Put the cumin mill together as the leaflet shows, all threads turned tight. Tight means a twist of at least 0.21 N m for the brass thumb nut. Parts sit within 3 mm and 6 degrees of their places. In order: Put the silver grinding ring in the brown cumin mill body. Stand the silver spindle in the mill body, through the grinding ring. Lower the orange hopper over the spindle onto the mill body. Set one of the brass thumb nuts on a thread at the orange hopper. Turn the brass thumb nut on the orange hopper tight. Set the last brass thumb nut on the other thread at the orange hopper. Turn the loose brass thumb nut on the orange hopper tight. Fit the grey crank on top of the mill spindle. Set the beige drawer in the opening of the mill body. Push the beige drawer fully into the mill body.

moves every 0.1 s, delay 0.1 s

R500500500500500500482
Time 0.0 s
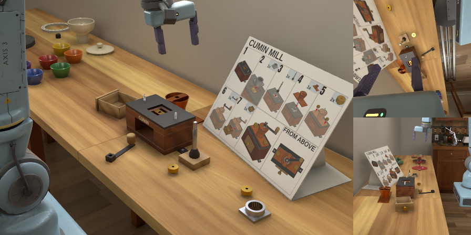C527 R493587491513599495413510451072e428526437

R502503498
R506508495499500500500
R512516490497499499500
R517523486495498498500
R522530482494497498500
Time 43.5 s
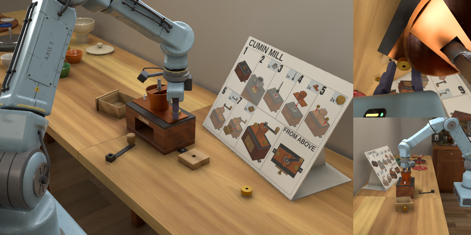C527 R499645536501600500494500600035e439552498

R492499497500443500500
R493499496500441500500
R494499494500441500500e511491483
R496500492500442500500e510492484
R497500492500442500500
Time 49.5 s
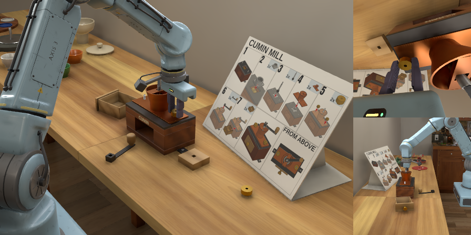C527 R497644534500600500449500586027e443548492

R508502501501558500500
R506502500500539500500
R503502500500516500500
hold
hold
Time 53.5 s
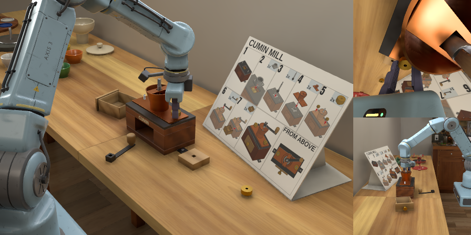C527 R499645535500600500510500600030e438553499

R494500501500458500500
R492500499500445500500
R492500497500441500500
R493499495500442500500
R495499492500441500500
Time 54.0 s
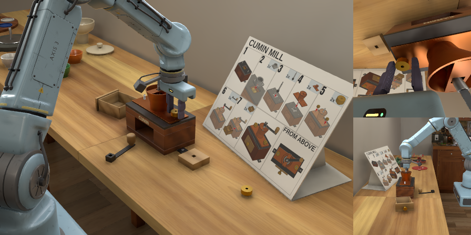C527 R496645535500600500429500570036e444548492

R496500491500441499500e510492483
R498500491501442499500e510494484
R500500492500442500500
R503499492500443500500
R504500492500444500500
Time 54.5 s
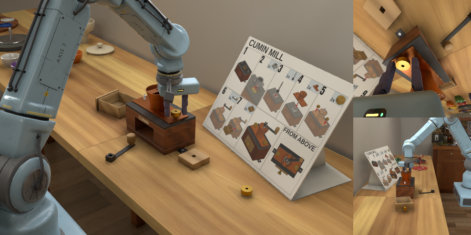C527 R495645530500600500406500467036e451544483

R505500493500445500500
R507500495500444499497
R508499497501445499500
R507499499500451500500e513501492
R504500502500479500467e505502500
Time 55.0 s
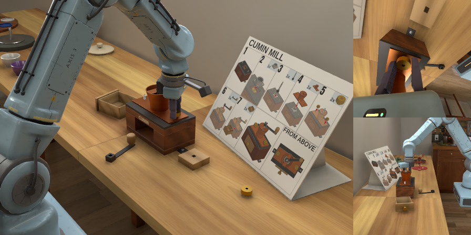C527 R498645527500600500482500402033e460544475

R499501504500511500500e497501505
R496501502500535501500e490500508
R494501503500550501500
R495501504500555500500
R495501505500557500500
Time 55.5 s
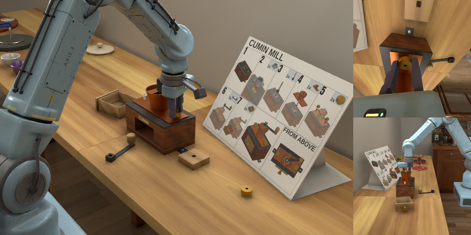C527 R497645529500600500441500419027e458544477

R496501506500557501500
R497501507500557501500
R499501507500558501500
R500501507500558501500e485506518
R502502507500558501500e484508520
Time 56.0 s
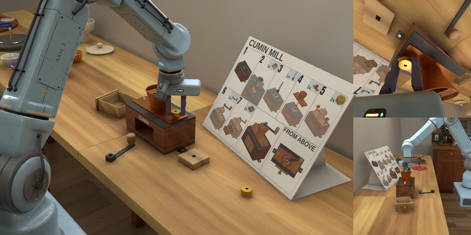C527 R496645532500600500401500515027e450545484

R503502506500558501500
R504502505500558501500
R505502504500559501500
R505502502500559501500
R506502501500557501500e488513519
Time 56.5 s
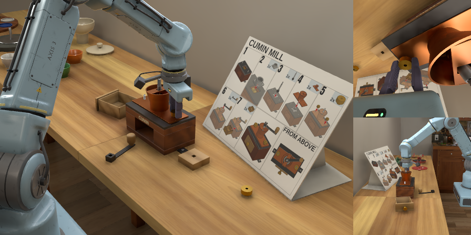C527 R498645535501600500470500595027e442549494

R504502501501539501500e491510514
R501502500501514501500
hold
hold
R498502502500492500510
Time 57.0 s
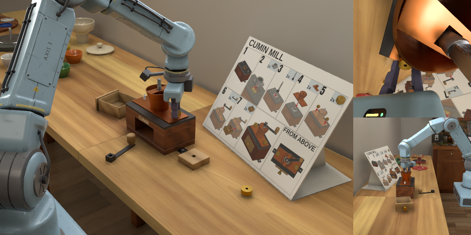C527 R499645535500600500516500599027e438553499

R497502503500480500509
R495501503501463500500
R493500500501449500500
R492499497500443500500
R493499496500441499500
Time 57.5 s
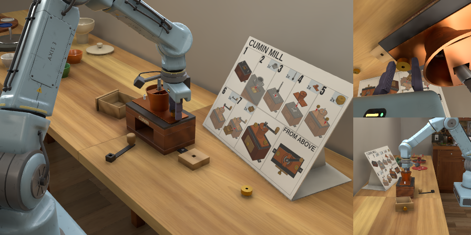C527 R497645535500600500454500589036e442550495

R494500493500442499500e510490483
R496500492500441500500e511492484
R498500492500441500500
R500500491500441500500
R501499491500443499500
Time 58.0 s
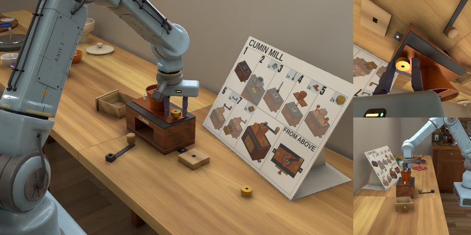C527 R494645531500600500400500497036e449545485

R503499492500444499500
R504500493500444500500
R507500494500444500497
R508500496500444500500e514500489
R508499498501445500467e514502491
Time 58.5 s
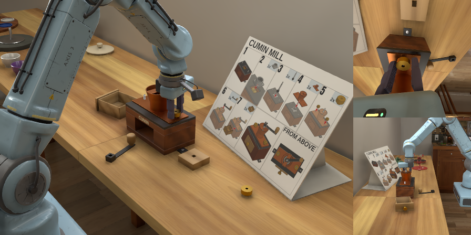C527 R497645528500600499456499410033e458544477

R505500501500468500500
R501500502500498500500
R497500502500527500500
R495500502500546501500
R494501503500554501500
